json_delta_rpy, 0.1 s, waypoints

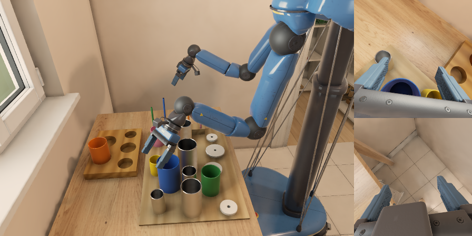R 660 -215 884, 49 0 -87, -12 -99 -6, 94. L 473 527 934, 38 57 -73, 83 -55 0, 94. Base. Camera 95 1162 1587, 33 -77 -55, -93 -36 -5

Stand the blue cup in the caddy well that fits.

{"right": {"position": {"x": 0.4, "y": 0.1, "z": 0.3}}, "left": {"position": {"x": -7.5, "y": -8.3, "z": 5.0}, "rotation": {"roll": 0.3, "pitch": -0.7, "yaw": -0.3}}, "base": {"forward": -0.3, "left": -0.2, "turn_left": 0.0}}
